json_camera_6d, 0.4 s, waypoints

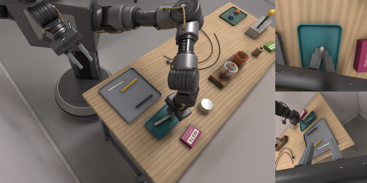R -208 -116 629, 57 73 38, -81 58 9, 40. L 159 109 750, -8 48 87, 52 77 -37, 10. Camera 700, 11 -50 -86
{"right": {"position": [-0.208, -0.116, 0.629], "rotation": [0.152, 0.359, -0.921, -0.809, 0.580, 0.093], "gripper": 0.040}, "left": {"position": [0.159, 0.109, 0.750], "rotation": [0.851, -0.422, 0.313, 0.518, 0.770, -0.372], "gripper": 0.010}}

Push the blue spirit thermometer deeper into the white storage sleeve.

{"right": {"position": [-0.208, -0.116, 0.629], "rotation": [0.153, 0.358, -0.921, -0.809, 0.580, 0.092], "gripper": 0.040}, "left": {"position": [0.160, 0.108, 0.748], "rotation": [0.851, -0.421, 0.314, 0.518, 0.770, -0.372], "gripper": 0.025}}
